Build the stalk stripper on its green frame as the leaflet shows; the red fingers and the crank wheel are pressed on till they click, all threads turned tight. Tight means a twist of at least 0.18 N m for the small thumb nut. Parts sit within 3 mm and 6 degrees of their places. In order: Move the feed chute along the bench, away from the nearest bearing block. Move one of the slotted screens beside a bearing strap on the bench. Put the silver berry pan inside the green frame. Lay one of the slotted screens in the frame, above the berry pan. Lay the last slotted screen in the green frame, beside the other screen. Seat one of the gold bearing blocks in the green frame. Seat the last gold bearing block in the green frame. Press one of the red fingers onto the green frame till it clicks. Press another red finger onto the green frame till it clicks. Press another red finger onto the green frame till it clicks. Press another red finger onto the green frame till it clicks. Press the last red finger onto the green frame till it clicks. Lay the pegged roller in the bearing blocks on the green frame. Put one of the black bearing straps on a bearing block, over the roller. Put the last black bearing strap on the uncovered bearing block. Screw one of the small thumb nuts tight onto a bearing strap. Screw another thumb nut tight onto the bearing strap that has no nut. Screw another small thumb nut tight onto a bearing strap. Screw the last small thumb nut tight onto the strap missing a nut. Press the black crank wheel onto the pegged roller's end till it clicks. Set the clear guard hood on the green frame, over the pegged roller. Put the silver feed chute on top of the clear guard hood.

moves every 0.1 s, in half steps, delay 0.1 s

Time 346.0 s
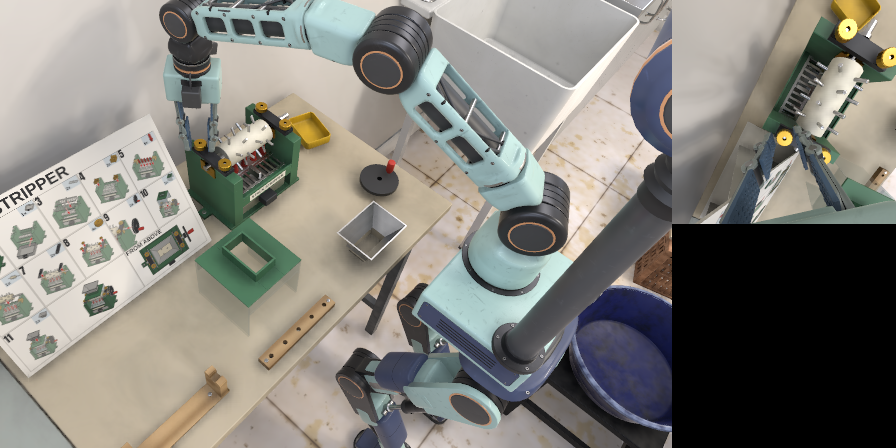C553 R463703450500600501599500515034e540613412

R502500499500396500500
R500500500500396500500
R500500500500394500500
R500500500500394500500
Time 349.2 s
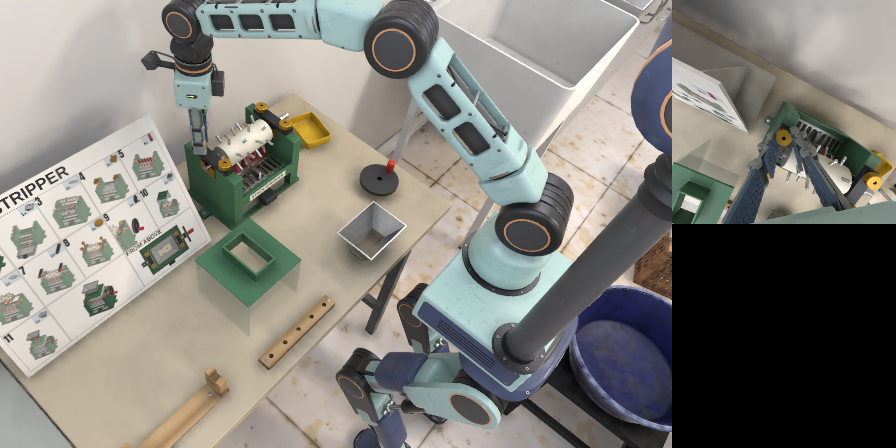C553 R464703450500600501506499600023e543613419

R496502501500606500500
R496502501501606502500
R496502501500606500500
R496502501502606499500
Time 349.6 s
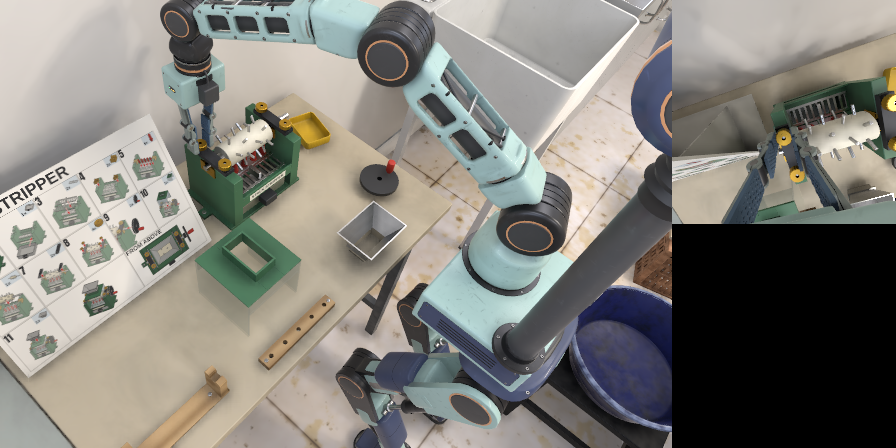C553 R464703450500600500583500556023e541613414

R497502502502606499500
R497504502502604499500
R498504501502606499500
R498504501502606499500
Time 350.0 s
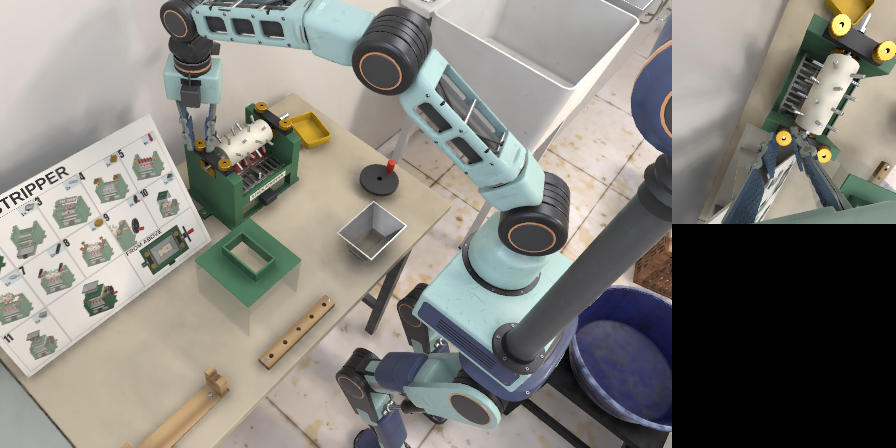C553 R463703450500600500598500480023e539614410

R498504501502606499500
R498504501502606499500
R498504501499608498500
R498504501499606498500
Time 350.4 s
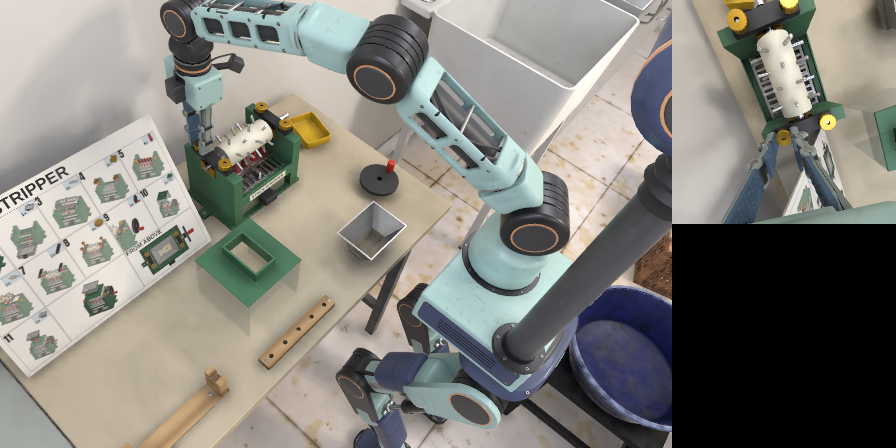C553 R463703450500600501562501421023e538614407

R500504500501606497500
R499504498501606497500
R499504498500598500500
R499504498500562500500
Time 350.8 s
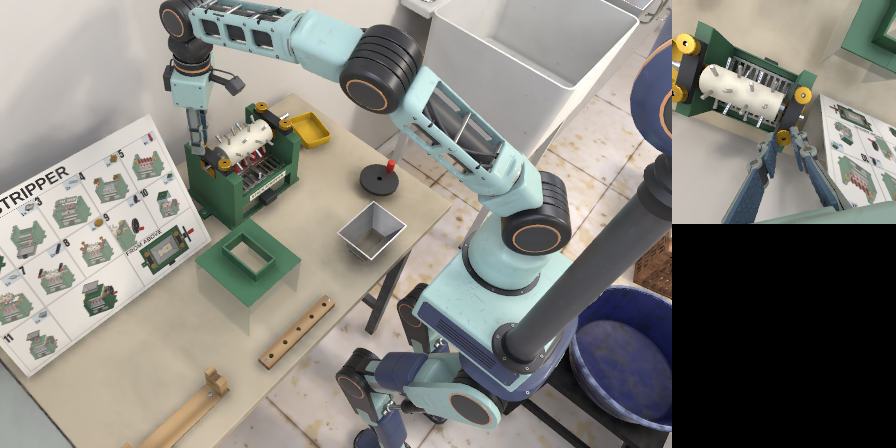C553 R463703450500600500486501401023e536616403

hold
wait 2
R500500500500500500500
hold
hold
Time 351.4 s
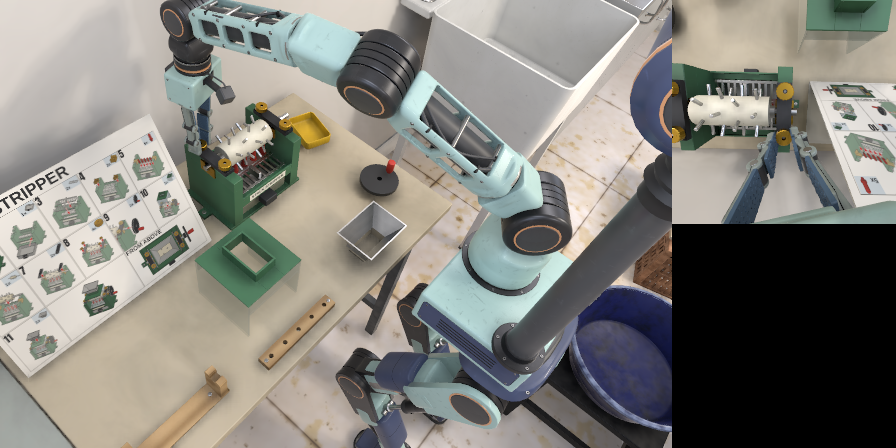C553 R463703450500600501459501409023e535616402

hold
R499502498500454500510
R499504498500410500500
R499504498500394500500
R500500500500394500500
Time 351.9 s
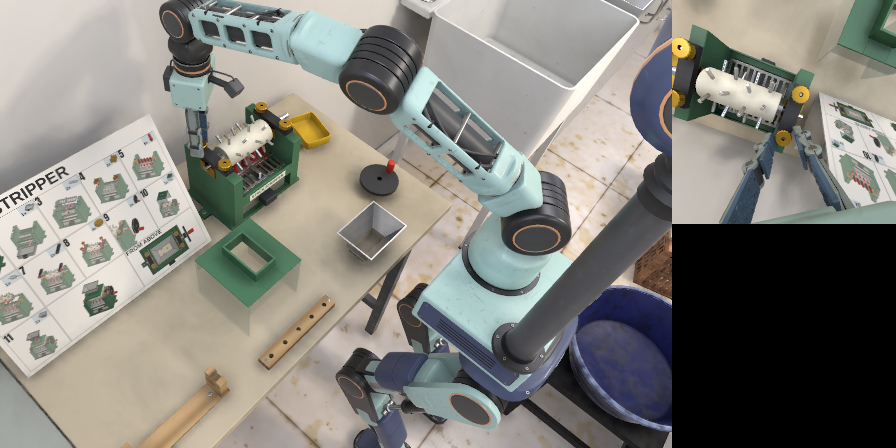C553 R463704450500600501511501401033e536616404

R500498500500394500500
R500500500500396500500
R500500500500394500500
R501500502500392500500
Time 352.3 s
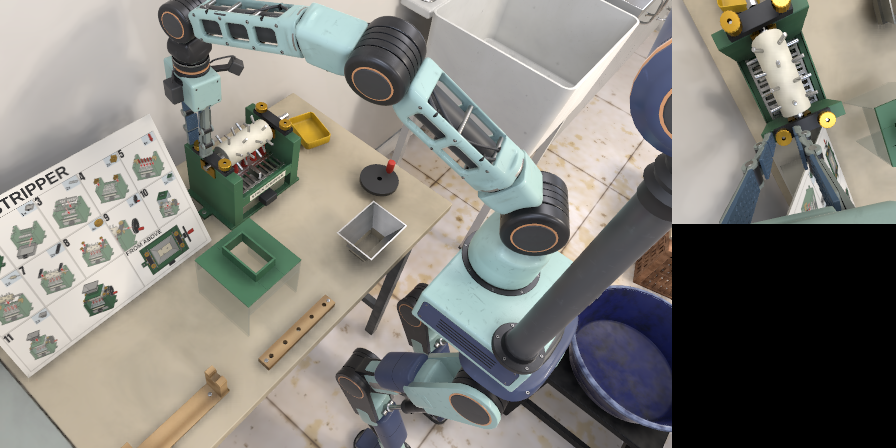C553 R463704450501600501573500432033e537615407

R500500500498396501500
R500500500498396501500
R500500500500394500500
R500500500500394500500
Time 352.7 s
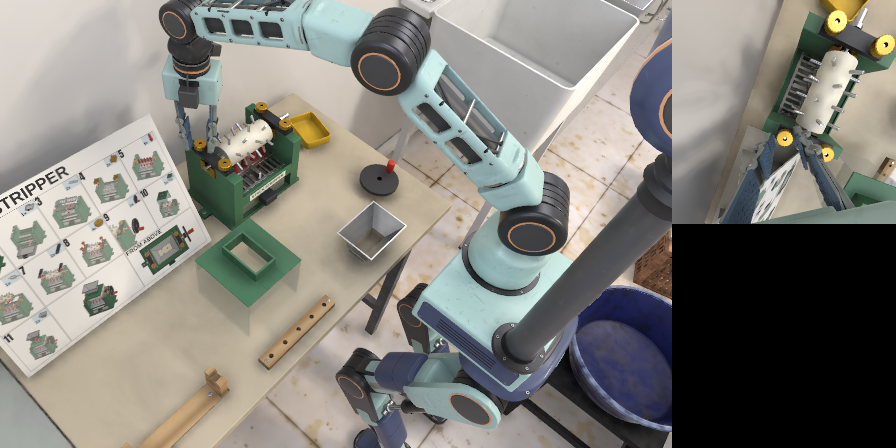C553 R463703450500600501600500505033e539614412

R501500502500394500500
R501500502498394501500
R500500500498394501500
R500500500500394500500
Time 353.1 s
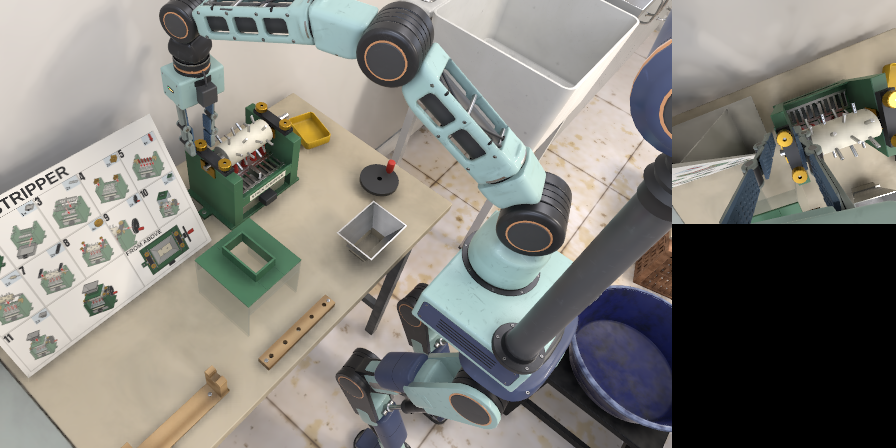C553 R463703450500600500565500576033e541614416

R500500500501394502500
R500500500501394502500
R501500502500396500500
R500500500500394500500
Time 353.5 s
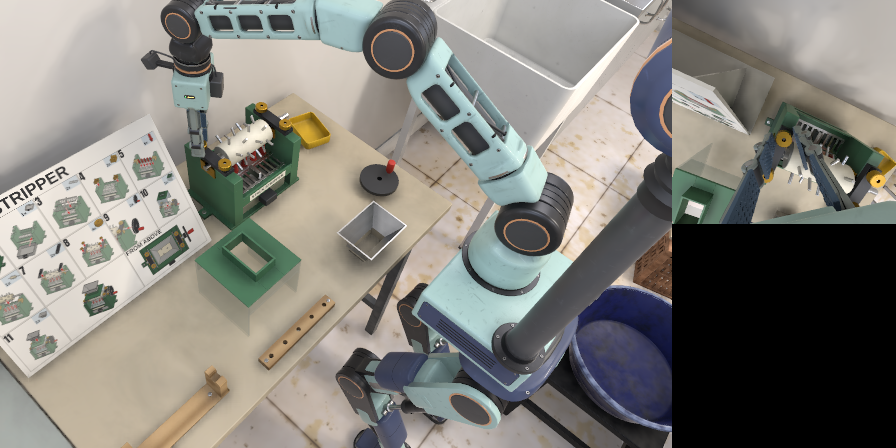C553 R463703450500600501491499600033e543613420

R501500502500394500500
R502500499500394500500
R500500500500394500500
R500500500500394500500
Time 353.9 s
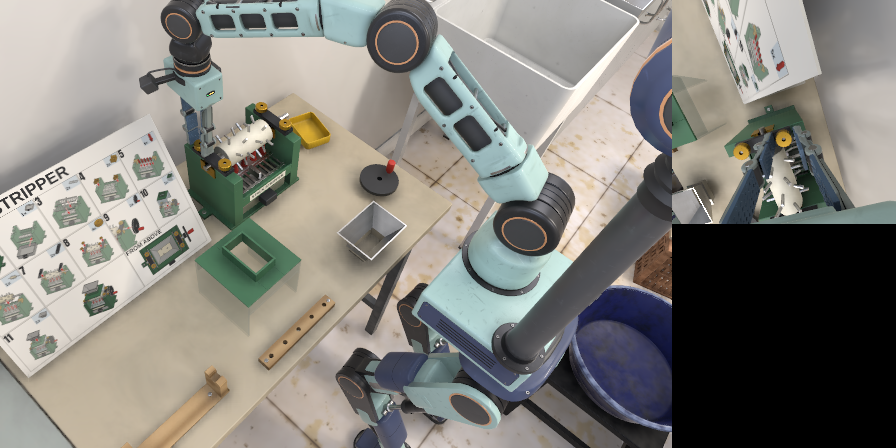C553 R463703450500600501422500562033e545614424

R500500500500396500500
R500500500500396500500
R500500500498394501500
R501500502498394501500
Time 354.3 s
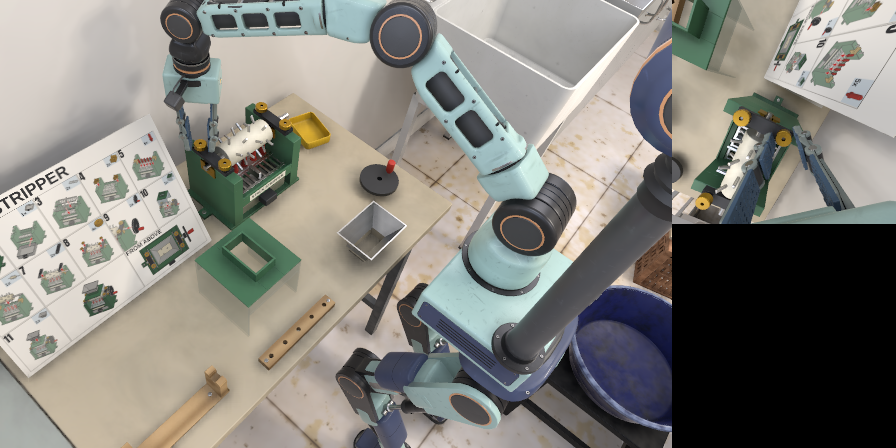C553 R463703450501600501401501487033e546616428

R501500502501392502500
R500500500501408502481
R500500500500484500500
R500500500500564500500
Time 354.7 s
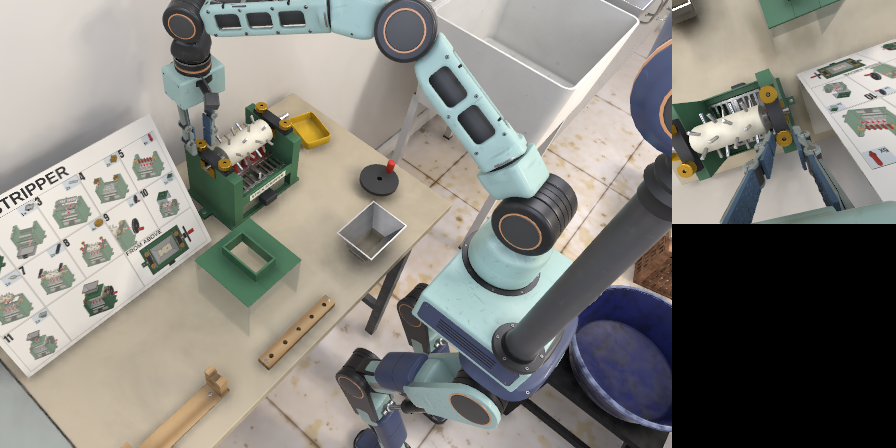C553 R463703450500600501431501428027e548617432

R500500500500600500500
R498500501500606500500
R498500501499608498500
R498500501499608498500
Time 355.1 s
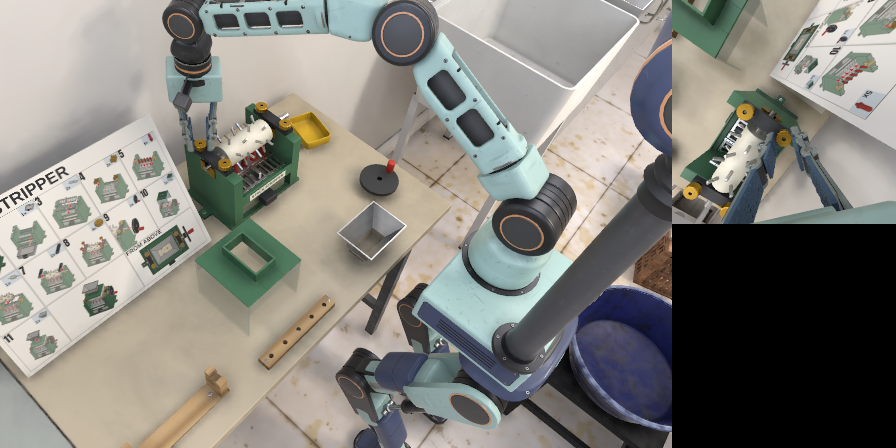C553 R463703450500600500400500492025e547616429

R498500501502606499500
R498500501502606499500
R497500499502606499500
R497500499499606498500
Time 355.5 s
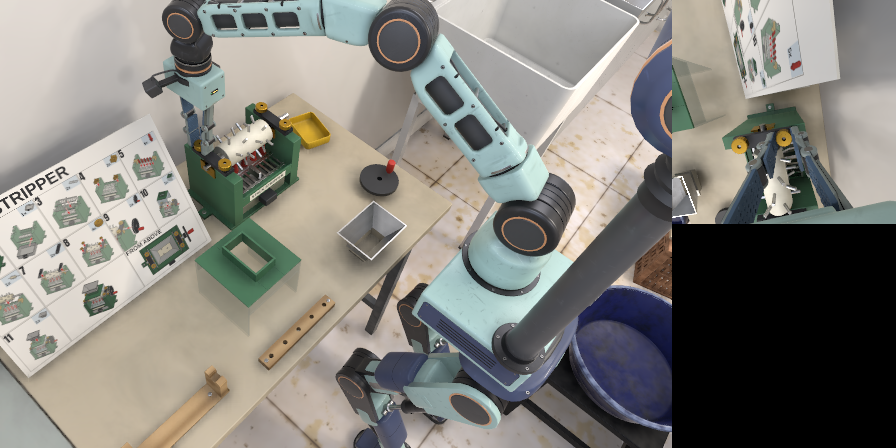C553 R463703450500600501433499574025e545614424

R497500499499606498500
R497500499500606500500
R497500499500606500500
R497500499500606500500
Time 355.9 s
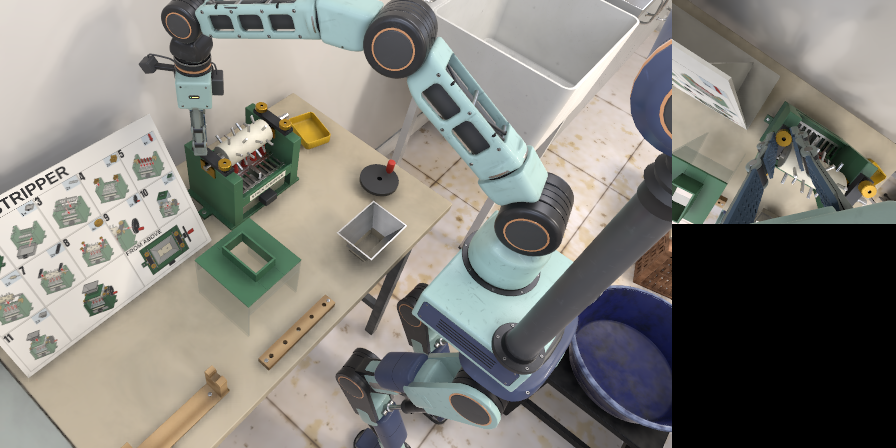C553 R463703450500600500497500600025e544613421

R497500499500604500500
R497500499500606500500
R497500499500606500500
R497500499500606500500
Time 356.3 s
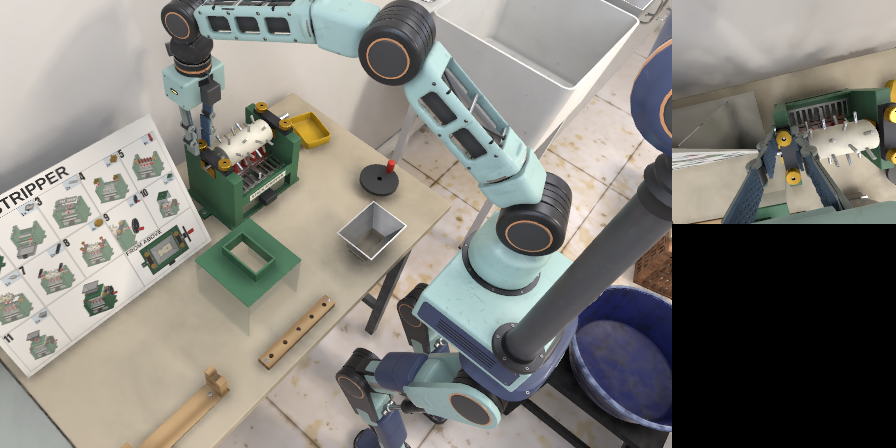C553 R463703450500600500570500572025e542613416

R497500499500606500500
R497500499500608500500
R497500499499606498500
R497500499501606497500
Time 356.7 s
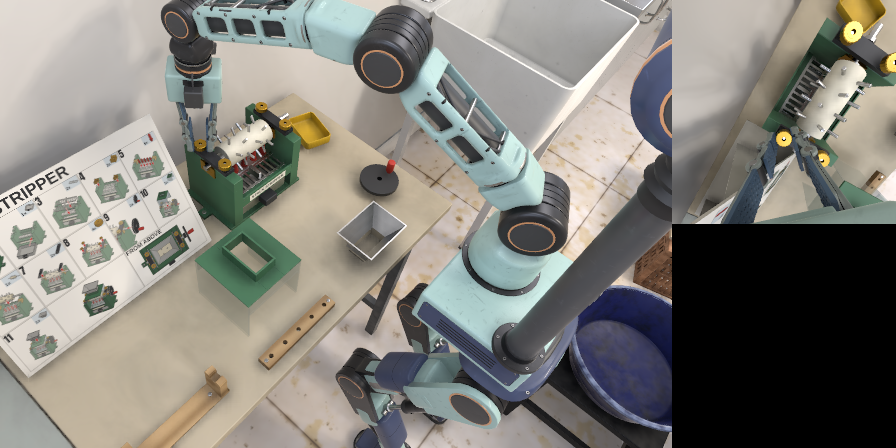C553 R463703450500600500600500500025e540613412

R497500499502606499500
R497500499502606499500
R497500499500606500500
R497500499500602500500
